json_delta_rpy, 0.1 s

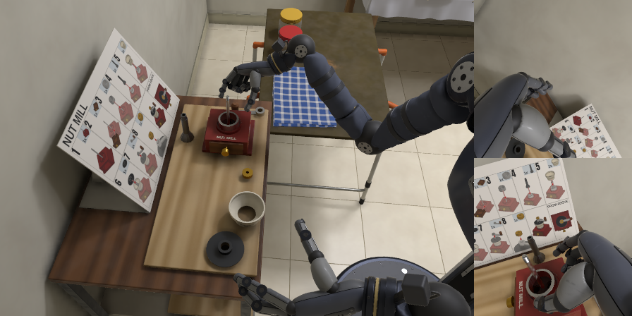R 555 -447 142, 47 56 -68, 76 -65 0, 49, tips 15 3 125, 15 90 126, 6 43 74, -10 41 63, -21 40 58. L 534 100 363, 54 -84 -9, -79 -54 29, 96, tips 15 12 123, 21 -106 124, 4 -106 125, -13 -107 122, -28 -104 102. Base. Camera 598 330 900, -4 -60 -80, -100 7 -1

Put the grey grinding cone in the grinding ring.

{"right": {"position": {"x": -1.0, "y": -1.4, "z": 2.6}, "ring": {"ring_x": 0.0, "ring_y": 0.1, "ring_z": 1.1}}}
